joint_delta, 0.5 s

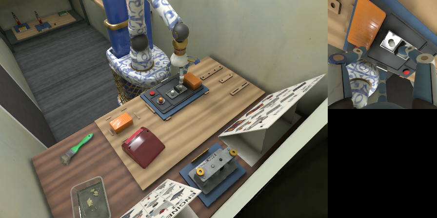R joints 13 1 16 121 0 58 93, 394 20 874, 0 0 -100, 1 -100 0, 83, tips 0 -49 147, 43 25 146, -43 25 146. Torso joints 369. Base. Camera 961 -518 1574, -49 37 -79, 63 78 -2

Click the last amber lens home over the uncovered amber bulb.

R500499500501500500498500t500500500i500500500m499500501 B501464500
